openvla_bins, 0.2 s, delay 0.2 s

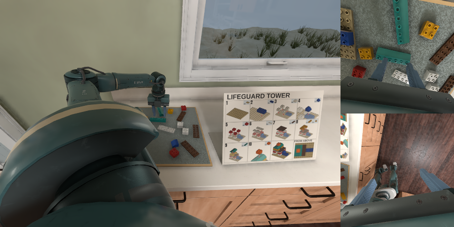R 445 101 -78, 0 80 60, 54 51 -67, 110. L -61 3 721, -1 79 61, 100 6 -6, 48. Base. Head 57 37. Camera 499, 0 -80 -60

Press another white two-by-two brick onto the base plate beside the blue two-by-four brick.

128 128 128 128 128 128 255 160 136 119 128 130 130 111 128 128 128 128 128
